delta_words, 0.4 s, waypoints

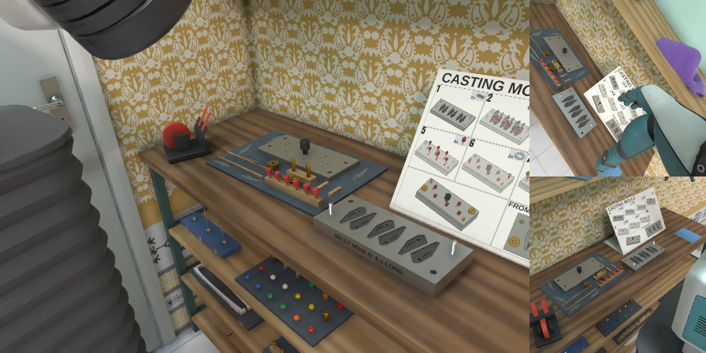R 156 32 512, -3 100 -8, 45 9 89, 96, tips 15 -12 123, 21 106 124, 4 106 125, -13 107 122, -28 104 102. Base. Camera 522, -5 48 87, 99 10 0

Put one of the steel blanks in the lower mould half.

R left 7 down 134 away 96 tipnear 2 ccw 15 tipleft 1
